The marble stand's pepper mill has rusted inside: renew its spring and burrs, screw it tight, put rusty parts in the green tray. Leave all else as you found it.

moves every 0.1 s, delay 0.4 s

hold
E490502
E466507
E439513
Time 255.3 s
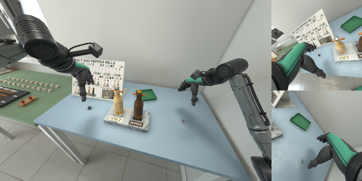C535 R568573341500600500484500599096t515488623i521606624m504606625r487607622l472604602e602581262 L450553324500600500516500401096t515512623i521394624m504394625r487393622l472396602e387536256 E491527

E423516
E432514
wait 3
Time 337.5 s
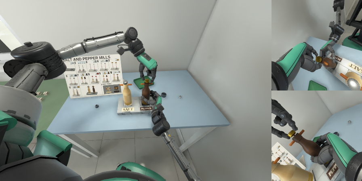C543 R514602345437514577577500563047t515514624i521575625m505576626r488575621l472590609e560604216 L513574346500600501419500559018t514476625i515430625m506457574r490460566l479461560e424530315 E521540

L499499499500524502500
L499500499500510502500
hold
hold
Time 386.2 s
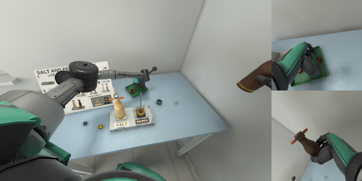C543 R603542307460513591592500540047t515514624i521576626m505576626r488573622l472590609e606570175 L507623392519597516562500422019t517477606i517430608m506457573r490460564l479461559e448546317 E521540

hold
hold
hold
B496497503
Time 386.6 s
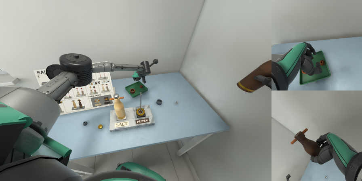C543 R603542307460513591592500540047t515514624i521576626m505576626r488573622l472590609e606570175 L507611392519597516562500422019t517477606i517430608m506457574r490460566l479461560e446540318 E521540

B487491510
B476484519
B468479526
B464476528
L500497497 B466477527
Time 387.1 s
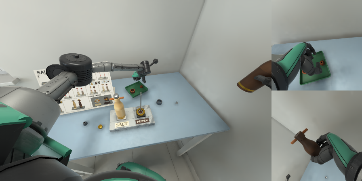C543 R603542306460514591592500540047t515514624i521576626m505576626r488573622l472590609e606570174 L507611392519597515562500422019t517477606i517430608m506457574r490459566l479461560e446540318 E521540

B473482521
B484489513
hold
hold
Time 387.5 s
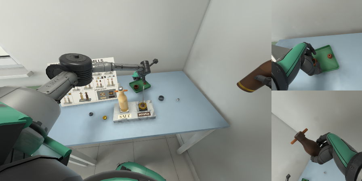C543 R603542307460513591592500540047t515514624i521576626m505576626r488573622l472590609e607570175 L507611392519597515562500422019t517477606i517430608m506457574r490459566l479461560e446540318 E521540

hold
hold
hold
hold
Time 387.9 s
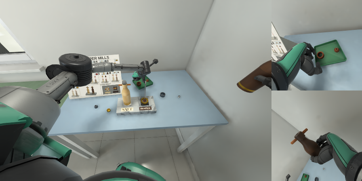C543 R603542307460513591592500540047t515514624i521576626m505576626r488573622l472590609e606570176 L507611392519597516562501422019t517477606i517430608m506457574r490459566l479461560e445541319 E521540

hold
hold
hold
hold
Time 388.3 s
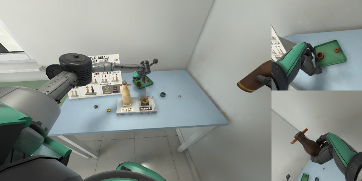C543 R603542307460513591592500540047t515514624i521576626m505576626r488573622l472590609e606570175 L507611392519597515562500422019t517477606i517430608m506457574r490459566l479461560e446540318 E521540

L500489496
L500478492501499499500
L499463488501498499500
L498454484501497499500
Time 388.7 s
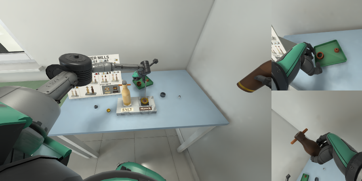C543 R603542307460514591592500540047t515514624i521576626m505576626r488573622l472590609e606570175 L507611391519597515562500422019t517477606i517430608m506457574r490459566l479461560e446540318 E521540

L499446481501497498500e484475499
L500445478501497498500e485474498
L500446475501497498500e486475497
L499448471501497498500
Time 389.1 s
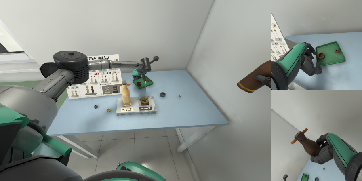C543 R603542307460513591592500540047t515514624i521576626m505576626r488573622l472590609e606570175 L507604389520597517563501422019t517477606i517430608m506457574r490459566l479461560e442537318 E521540

L499452466502497498500
L499455461502496498500
L499464454501496498500e489483495
L499473449501496498500
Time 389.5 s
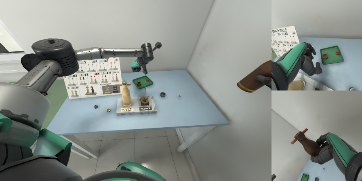C543 R603542307460513591592500540047t515514624i521576626m505576626r488573622l472590609e606570175 L507582381522596520566500425019t517477606i517430608m506457574r490459566l479461560e436527317 E521540

L498486445501496499500
L498498444501497499500
L499511451501498499500
L499522462500498499500e501507502
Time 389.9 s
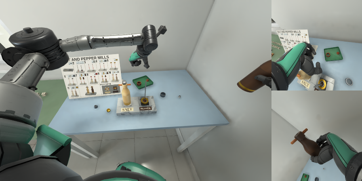C543 R603542307460513591591500540047t515514624i521576626m505576626r488573622l472590609e606570175 L507564365524594524570500429019t517477606i517430608m506457574r490459566l479461560e430521315 E521540

L499537476e503512503
L500550488499499500500e503519504
L500557496e504524504
L500559499e506523503
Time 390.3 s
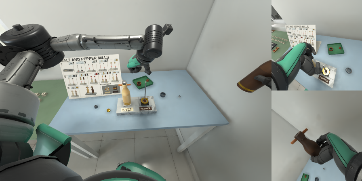C543 R603542307460513591591500540047t515514624i521576626m505576626r488573622l472590609e606570175 L506562344525593528573501432019t517477606i517430608m506457574r490459566l479461560e428520315 E521540

L500559500e507523503
L501555501e508523502
L503547506e509520502
L506536512
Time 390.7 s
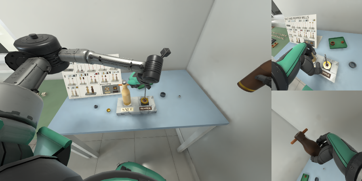C543 R603542306460513591592500540047t515514624i521576626m505576626r488573622l472590609e606569175 L506580338525593528574500433019t517477606i517430608m506457574r490459566l479461560e430526316 E521540

L507527514
L507520512
L504511507
hold
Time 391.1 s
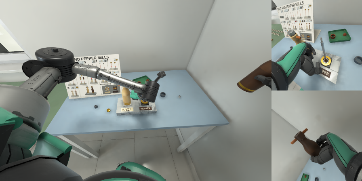C543 R603542306460514591592500540047t515514624i521576626m505576626r488573622l472590609e606570175 L507602339525593528574500433019t517477606i517430608m506457574r490459566l479461560e433535317 E521540

hold
L500499500
hold
hold
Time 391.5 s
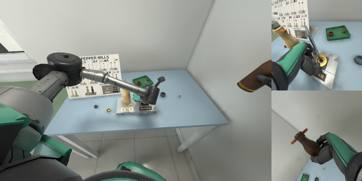C543 R603542306460514591592500540047t515514624i521576626m505576626r488573622l472590609e606569175 L509611344525593528574500433019t517477606i517430608m506457574r490459566l479461560e437540317 E521540

hold
L500500500t501495500i501504500
L501502501t500498500i500503499m500500499l500500499
L502504502i500502500m500499500l501500500
L503504503t500501500i500501500m500499500
L503503503t500498499i500503499m500500499r500500499l500500499
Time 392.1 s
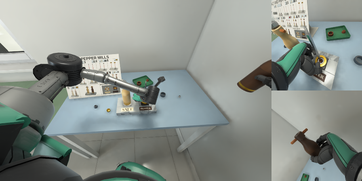C543 R603542306460514591592500540047t515514624i521576626m505576626r488573622l472590609e606569175 L509611344525593528574500433019t517477606i517430608m506457574r490459566l479461560e437540317 E521540

L503503502t500499500i500501500m500501500r500501500l499500500
L502504502t500498500i500502500l500500499
L502504503t500499501i500500501m500500501r500500501l500500501
L501504502
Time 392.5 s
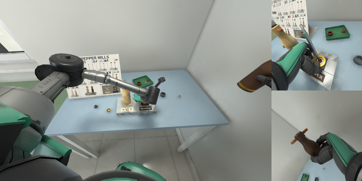C543 R603542306460514591592500540047t515514624i521576626m505576626r488573622l472590609e606569175 L510612345525593528574500433015t517475606i517433608m506456574r490459566l479461560e438540317 E521540

L501505501
L500506500
L500506500
L500505500
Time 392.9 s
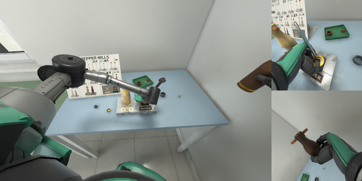C543 R603542306460513591592500540047t515514624i521576626m505576626r488573622l472590609e606569175 L511614346525593528574500433012t517473606i517434608m506457574r490460566l478461559e439541318 E521540

L500505500
L500506499
L500506499
L500506500e502500500
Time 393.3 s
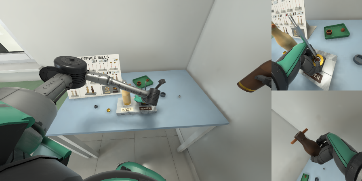C543 R603542306460513591592500540047t515514624i521576626m505576626r488573622l472590609e606569175 L511616346525593528574500433012t517472607i517434608m506457574r490460566l478461560e440542317 E521540

L500500500
hold
hold
hold
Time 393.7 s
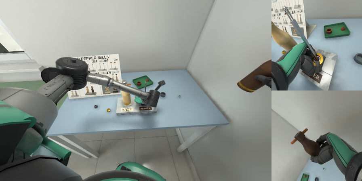C543 R603542306460513591592500540047t515514624i521576626m505576626r488573622l472590609e606569175 L512618346525593528574500433012t517472606i518434608m506457574r490460566l478461560e440544317 E521540

Li500499500
hold
Lt501499500i500502500
Lt500495500i500505500
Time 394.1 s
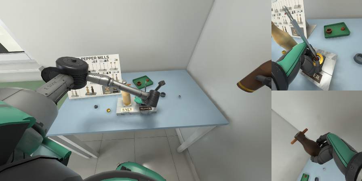C543 R603542307460513591592500540047t515514624i521576626m505576626r488573622l472590609e606570175 L512619346525593528574500433012t517472606i518434608m506457574r490460566l478461560e440543318 E521540

hold
Rt502518497i501489498m499495499r499498500 Li501505500
Li501505500
Lt500499500i501505500
Lt500498500i500505500
Lt500500499i500502498
Lt501498498i501504497m500500498r500500498l501500498
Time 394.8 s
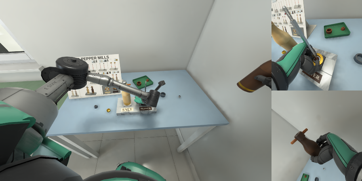C543 R603542307460513591592500540047t515514624i521576626m504576626r487573622l472590609e606570175 L512619346525593528574500433005t517468606i518439608m506457574r490460566l478461560e440543317 E521540

Lt501495497i501506496m500500497r500500497
Lm500500497r500500497l501499497
Lt500498499i501504498m500500497r500500497
Lt499499499i500502499m500500497r500500497l500500498
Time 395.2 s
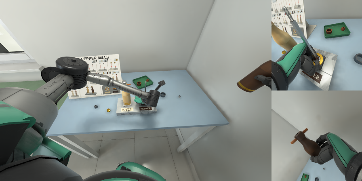C543 R603542307460513591592500540047t515514624i522575626m504576626r487573622l472590609e606570175 L512619346525593528574500433003t517467607i518442609m506457574r490460566l478461560e440543317 E521540

Lm500500497r500500497l500500498
Rt501518497i499489498r501497499 Lm500500497l500500498
Lr500499498l500499498
L499496500
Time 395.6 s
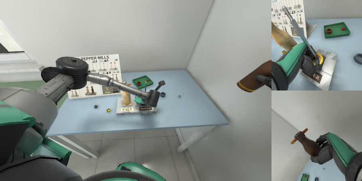C543 R603542307460513591592500540047t515514624i522575626m504576626r487573622l472590609e606570175 L512619346525593528574500433003t518467606i518442608m506456571r490460563l479460557e440543317 E521540

L499486500
L500474500t500498499i501504498
L500462500
L500455500
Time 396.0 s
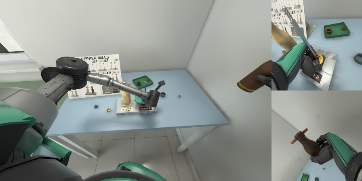C543 R603542307460513591592500540047t515514624i521575626m504575626r487573622l472590609e606570175 L512619346525593528574500433003t518467606i518442608m507456567r490460560l479460554e440543317 E521540

L500451500
L500451499t500497498i500505498r500499500e493478500
L500451500t500496498i501505498m500499499r499499499l500500499e495477500
Rt500518497m501495499r500498500 L500451500i501506498m500499498r499499498l500499498e495478499
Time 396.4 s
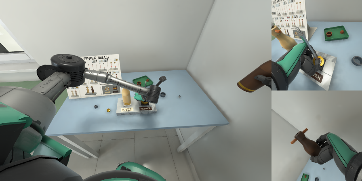C543 R603542307460513591592500540047t515514624i521575626m504575626r487573622l472590609e606570175 L511610346525593528574500433003t518467606i519442608m507456567r490459559l479459554e438540318 E521540

L500452500500500500500t500495498i501506497m500499498e496480498
L500456502t500494497i501507496m500500498r500499498e496482498
L498468506500501500500t500495497i501506496m500500498e496487498
L496484514499502501500t500497498i501504498e494493498
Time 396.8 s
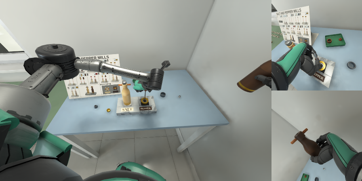C543 R603542306460513591592500540047t515514624i521575626m504575626r487573622l472590609e606569175 L511589346525593528574500433003t518467606i518442608m507456566r490458559l479459553e435531317 E521540

L494501526499503502500t500498498m500500501r500500501
L492518537498504503500m500500502l501501501
L489529544497504503500t500497498m500500503r500501502l501501502
L488531548498505503500
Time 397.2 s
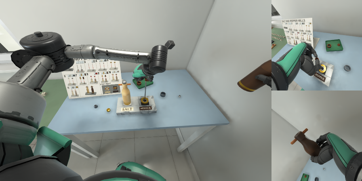C544 R603542306460514591592500540047t515514624i521575626m504575626r487573622l472590609e607569175 L511572346526593528574500432003t518467607i518442608m507455564r490457557l478458552e433524317 E521540

L488532550498505503500t500496498i500505497m500501500r500500499l500499500e501510501
L488533549498505503500i501506497m500500498l500499499
L489531548498505503500t500495497r500499498l500499498
L490529543498505502500t500494496i501507496m500499498
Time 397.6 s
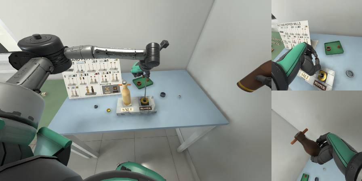C543 R603542306460513591592500540047t515514624i521575626m504575626r487573622l472590609e606569175 L508577360523594523570500429003t518467607i519442609m507455565r490458558l479459553e431526317 E521540

L492522534499504502500r500499499
L494515523
L497507511500501500500
L499502503t500495497i501506497
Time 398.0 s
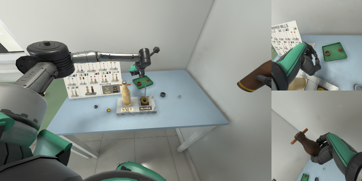C543 R603542306460514591592500540047t515514624i521575626m504575626r487573622l472590609e606569175 L503590379520596518565500424003t518467607i519442608m507456564r490458557l478458552e433531317 E521540

Lt500497498i501504498
Lt500498498m500500501r500501501l500501501
Lm500501502r500501502
Lm500501503l501501502 B504502497
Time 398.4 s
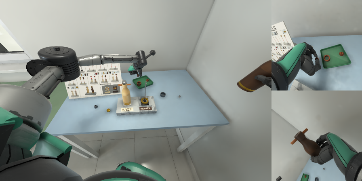C543 R603542306460514591592500540047t515514624i521575626m504575626r487573622l472590609e606569175 L501597389519597515562500422003t518467607i518442608m507455563r490457556l478458551e436534317 E521540

B512507492
B522512485
B529516480
B534519477
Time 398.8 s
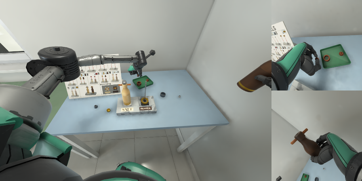C543 R603542306460513591592500540047t515514624i521575626m504575626r487573622l472590609e606569175 L501597389520597515562500422003t518467607i519442609m507455564r490458557l478459552e436534318 E521540

B535519477
B531517478
B524513483
B515509489
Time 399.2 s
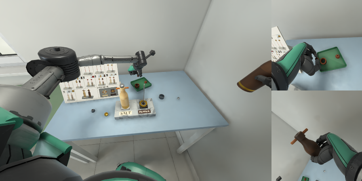C543 R603542307460513591592500540047t515514624i521575626m504575626r487573622l472590609e606570176 L501597390520597516562500422003t518467606i519442609m507456566r490458558l479459553e436534318 E521540

hold
hold
hold
hold
